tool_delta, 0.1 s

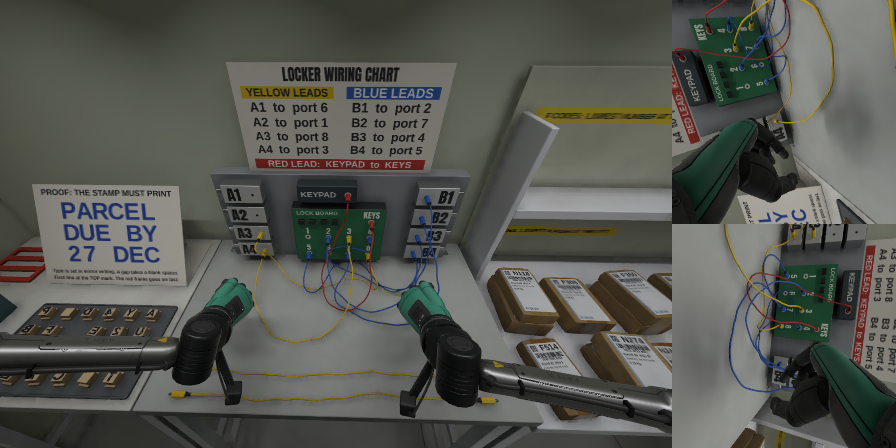R 194 482 314, 59 65 49, -62 -3 78, 12, tips 15 28 124, 15 66 126, 7 43 74, -10 40 66, -22 39 60. L -250 497 334, -68 56 47, -63 -14 -76, 12, tips 15 -28 124, 15 -66 126, 7 -43 74, -10 -40 66, -21 -39 60. Base. Head 0 36. Camera 609, 0 63 78, 100 0 0

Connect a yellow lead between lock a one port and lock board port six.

R495455515516499514499t500500500i500500500m500500499r500500500l500500500 L510529496489503485501t500500500i499500500m500500500r500500500l500500500 B500500500 E501500
